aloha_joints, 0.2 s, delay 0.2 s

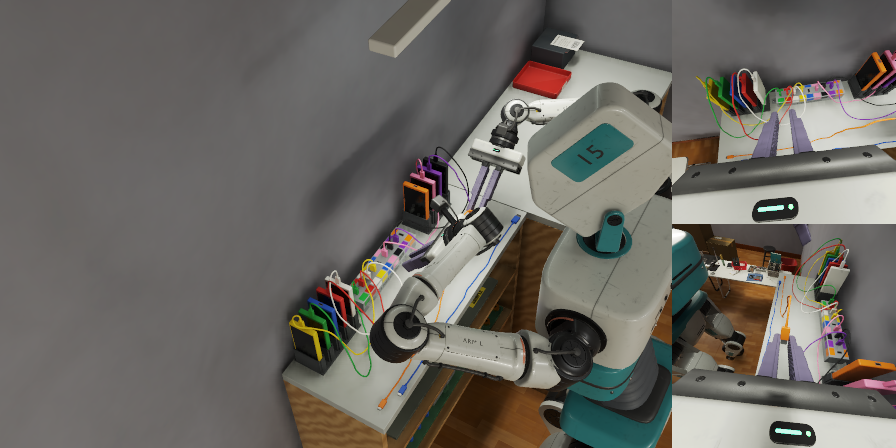R joints 79 73 -79 106 -45 66 -68, 422 -179 164, 0 80 -60, 100 1 0, 15. L joints 116 34 -90 131 -103 91 96, 440 99 243, 64 -1 -77, -1 -100 0, 20. Torso joints 355. Base. Camera -140 1035 1544, 44 -53 -72, -83 -55 -11
[2.032, 0.601, -1.570, 2.288, -1.801, 1.593, 1.680, 0.16, 1.378, 1.268, -1.374, 1.846, -0.785, 1.145, -1.186, 0.12, 0.355, 0.000, 0.000, 0.000]

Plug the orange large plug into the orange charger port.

[2.064, 0.299, -1.537, 2.160, -1.746, 1.651, 1.845, 0.19, 1.144, 1.202, -1.353, 1.813, -0.346, 0.947, -1.597, 0.00, 0.355, 0.000, 0.000, 0.000]
